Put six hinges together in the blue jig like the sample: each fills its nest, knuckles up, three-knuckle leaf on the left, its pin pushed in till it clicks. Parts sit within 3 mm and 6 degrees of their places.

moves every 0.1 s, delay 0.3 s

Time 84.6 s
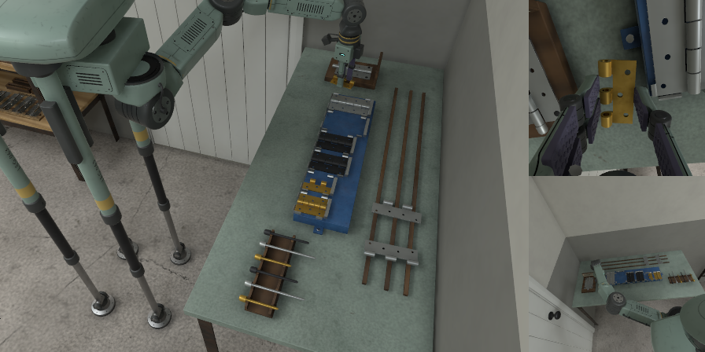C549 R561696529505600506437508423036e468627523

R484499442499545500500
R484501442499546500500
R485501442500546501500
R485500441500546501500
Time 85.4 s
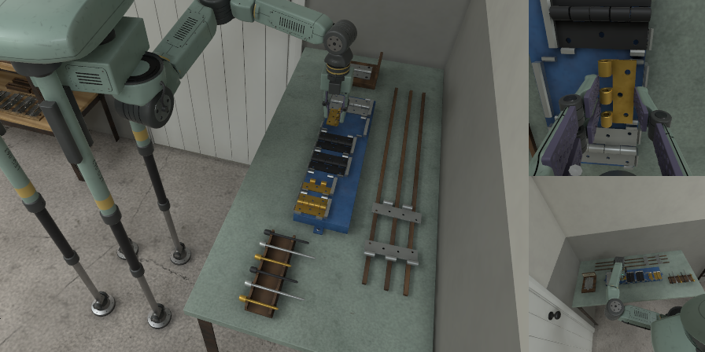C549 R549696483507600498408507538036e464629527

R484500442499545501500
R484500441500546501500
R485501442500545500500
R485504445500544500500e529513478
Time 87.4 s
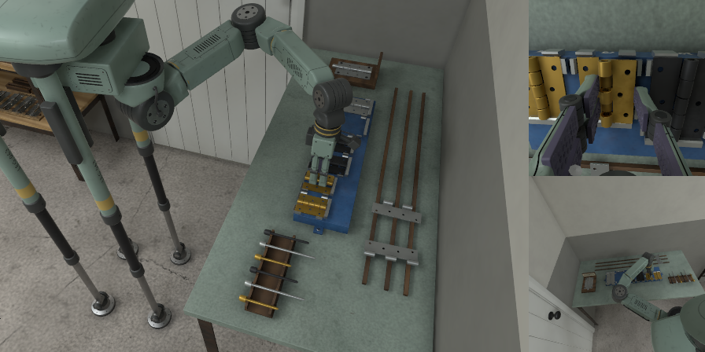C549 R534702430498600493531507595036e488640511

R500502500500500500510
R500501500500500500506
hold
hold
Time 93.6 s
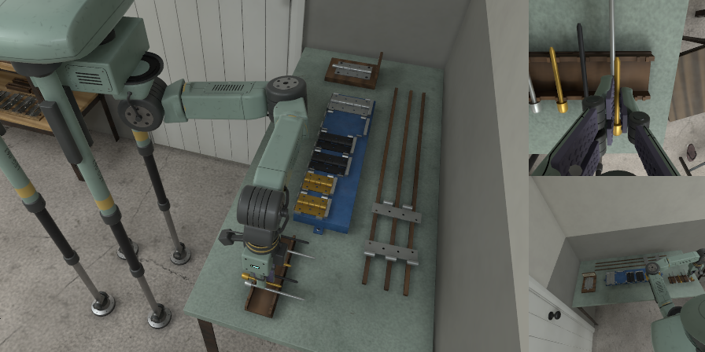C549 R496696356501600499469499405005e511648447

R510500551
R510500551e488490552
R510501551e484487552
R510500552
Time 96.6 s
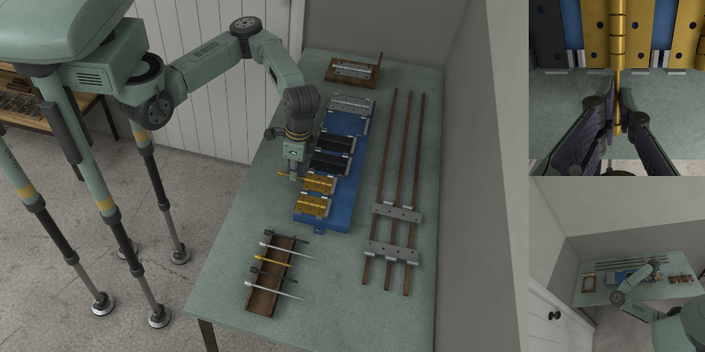C549 R517704432500600500469500405005e485651516

R500500500500500500514
hold
hold
hold
hold
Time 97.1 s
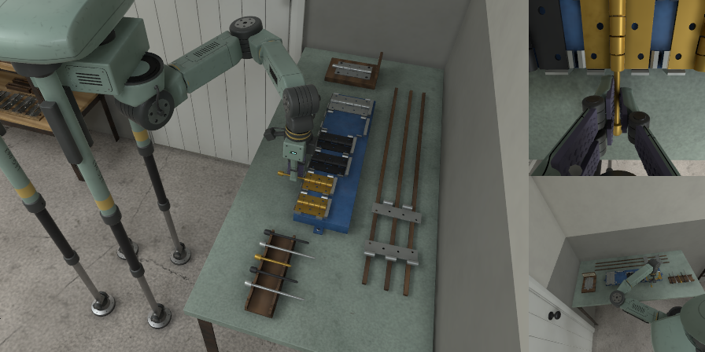C549 R517704432500600500469500405008e485651516

hold
R498500501
R487500504
R474500508
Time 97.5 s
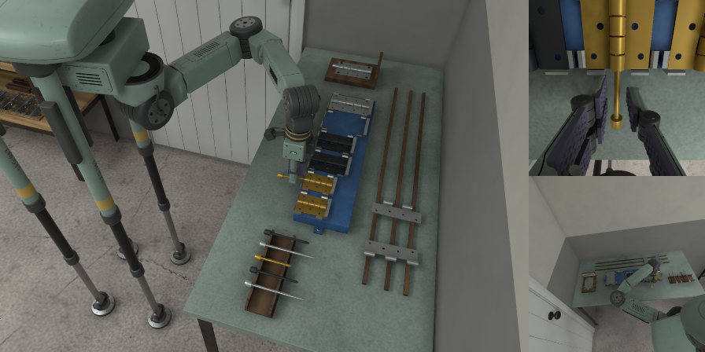C549 R517704432500600500469500405020e485651516

R465503511
R462506512
R471507508
R481507503
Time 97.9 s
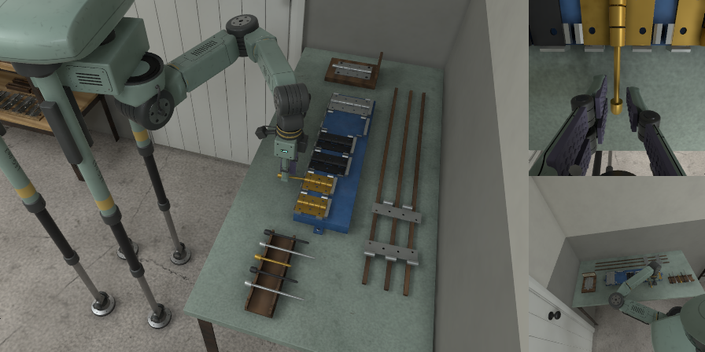C549 R510704435500600500469500405020e483651519

R490504496
R495502491
R501500490
R506499493
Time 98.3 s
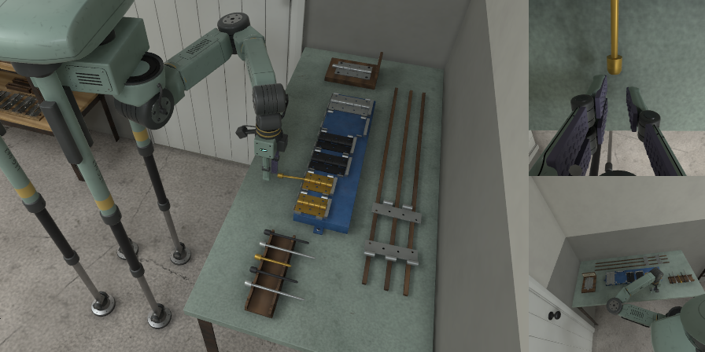C549 R499707437500600500470500405020e477652524

R511496495
R515493495
R523493494
R523497493
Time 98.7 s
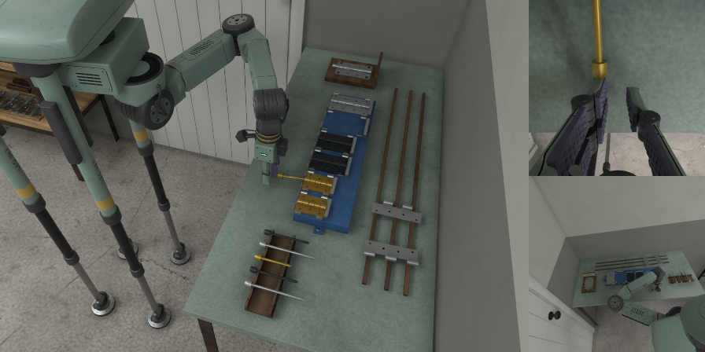C549 R499707434499600500469500405020e480652522

R524498493
R524498493
R521499494
R516499495499500498500
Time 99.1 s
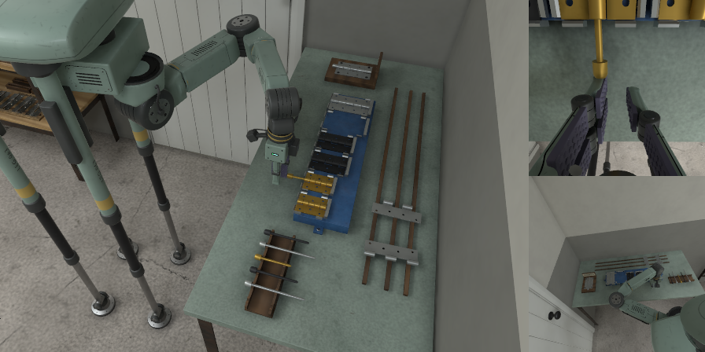C549 R507704431499600500469500405020e483650519

R512498496
R509498497
hold
hold
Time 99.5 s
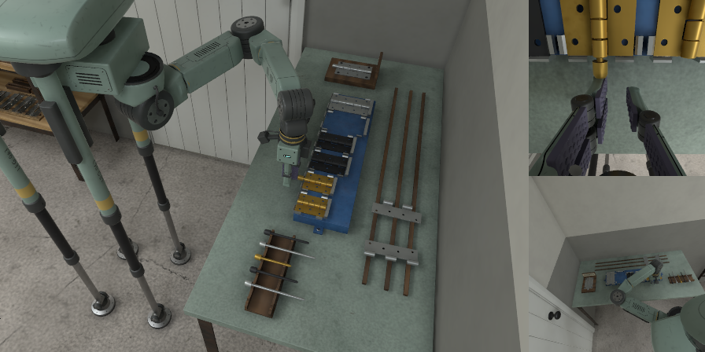C549 R513704429499600500470500405020e487650515

R506500499
hold
R505499499
R501497500
R497495501
R496493502
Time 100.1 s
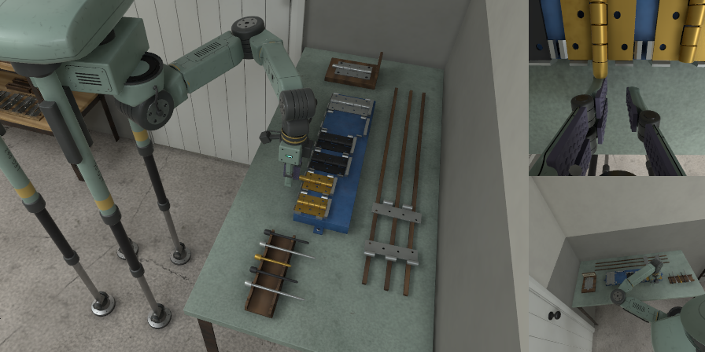C549 R514703429498600500470500405020e487650515

R497490498
R497486483
R494484466
R491489453
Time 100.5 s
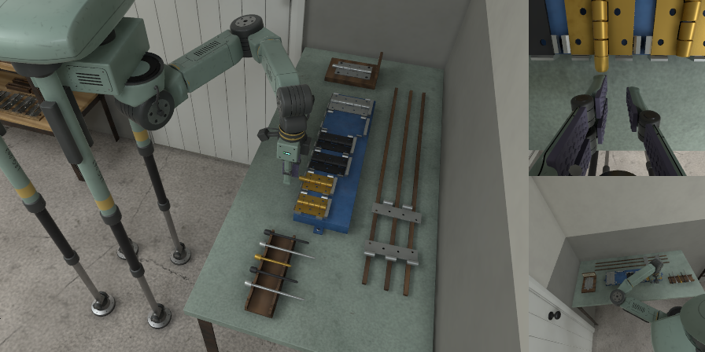C549 R513701429500600500470500405020e486649515

R490496447
R490499444
R491500445
R490500445
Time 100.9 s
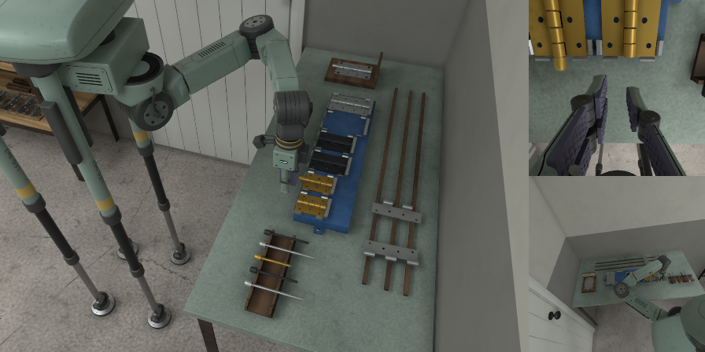C549 R509696411500600500470500405020e497643500

R490500443
R490501443
R491503448
R493506459
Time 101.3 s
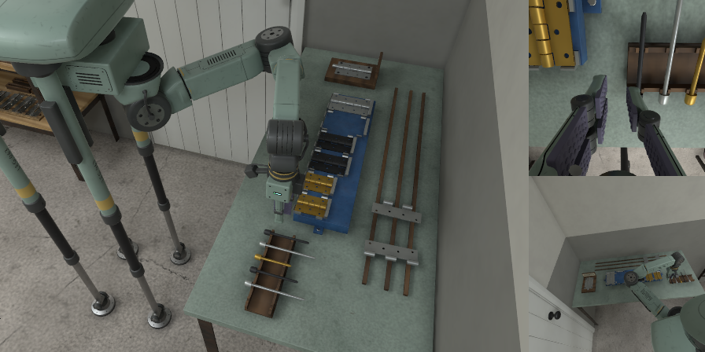C549 R505696387500600500470500405020e506641477

R495508472
R498507488
hold
R500500500500500500500
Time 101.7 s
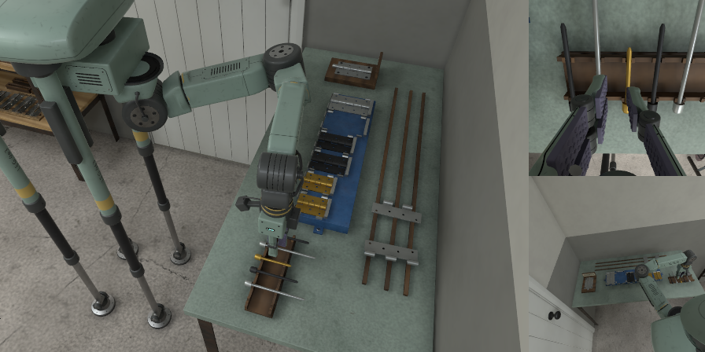C549 R502697371500600500470500405020e509640462

hold
hold
R501507500
R501514499
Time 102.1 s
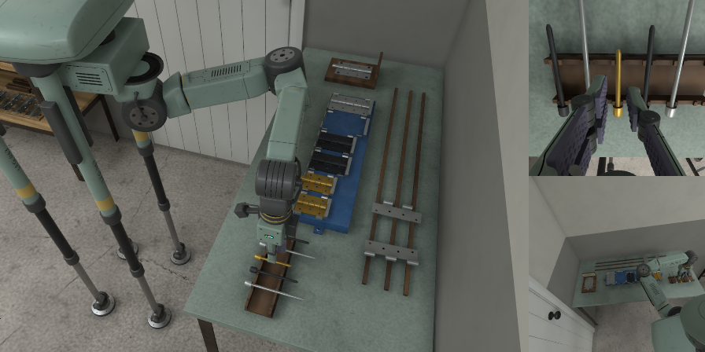C549 R502699369500600500470500405020e510641459

R500517498
R499515499
R500511500
R500506501
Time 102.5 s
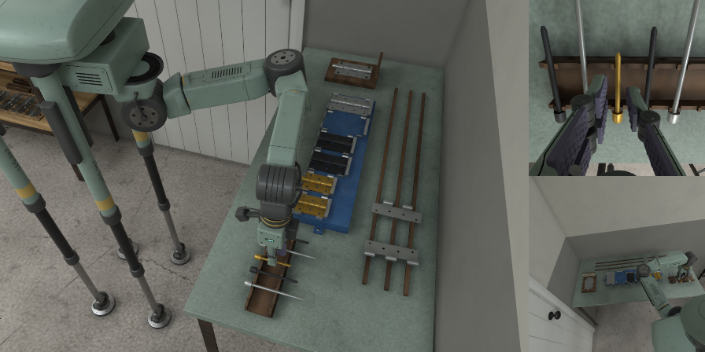C549 R502703368500600500470500405020e510643458

R500503500
hold
hold
R500500500500500500480
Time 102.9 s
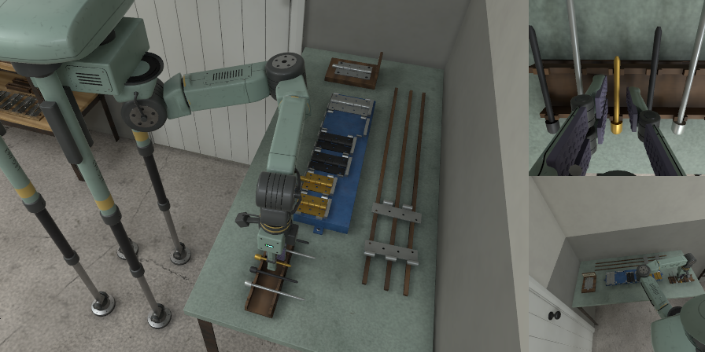C549 R502707368500600500470500405020e510645458

hold
hold
hold
hold
hold
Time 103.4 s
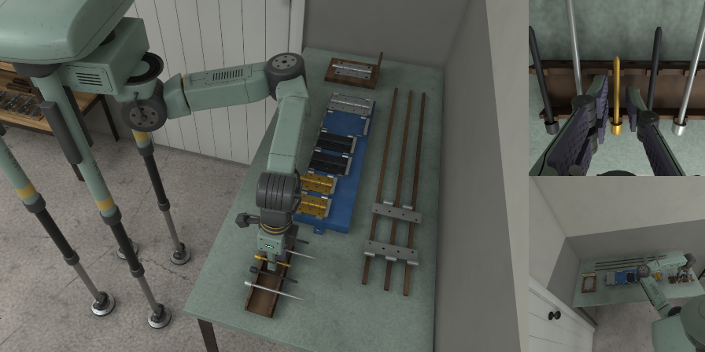C549 R502707368500600500470500405013e511645458

hold
hold
hold
hold
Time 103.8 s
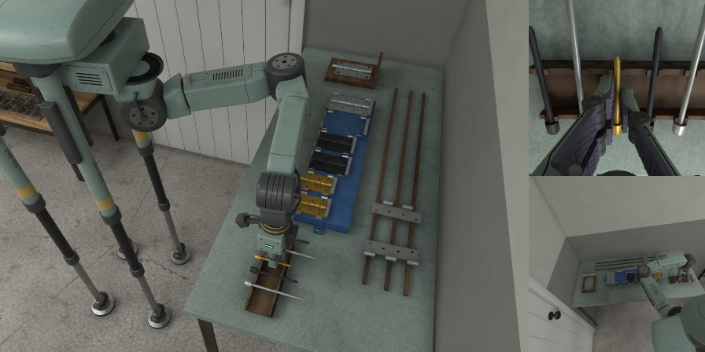C549 R502707368500600500470500405005e510645458

R500489500
R500479502
R501474514
R502478528
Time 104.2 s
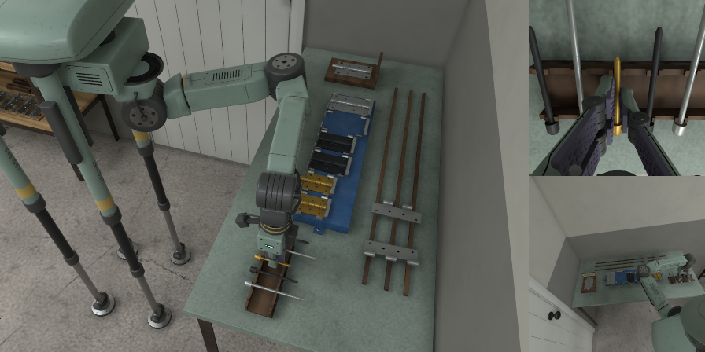C549 R502706368500600500470500405005e510644458

R503485540
R504493546
R504498549
R504500549
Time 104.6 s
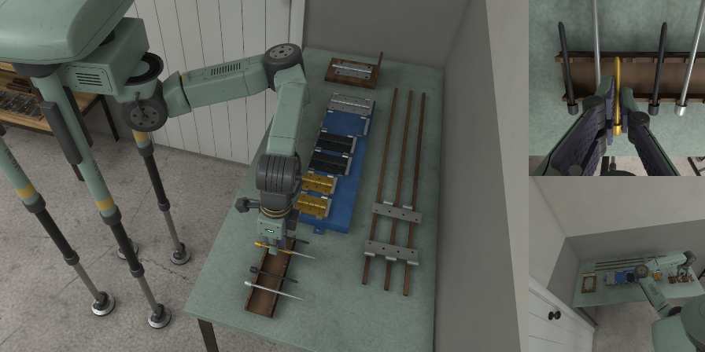C549 R502697374500600500470500405005e509640464

R504501550
R504502550
R504507546
R503513538
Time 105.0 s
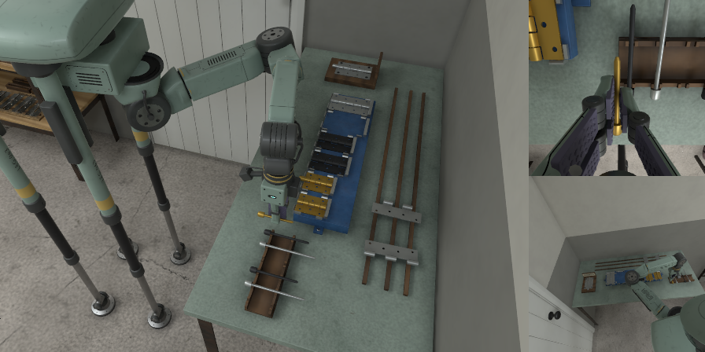C549 R504696397500600500470500405005e502641490

R502518523
R501519509
R500512500
R500505499
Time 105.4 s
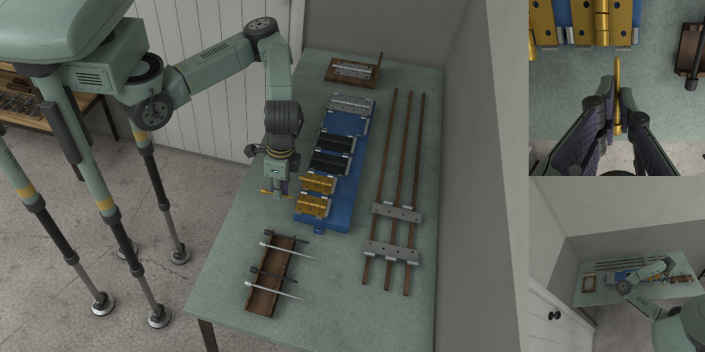C549 R506698413500600500470500405005e495644503

hold
hold
R503500499
R506500498
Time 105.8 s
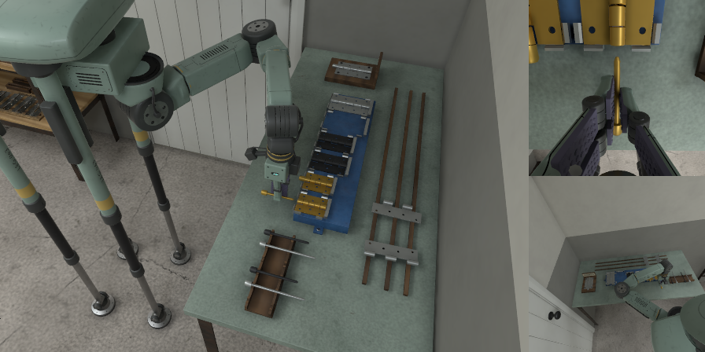C549 R506704415500600500470500405005e495647505

R507500498
R508500498
R509500497
R509500497
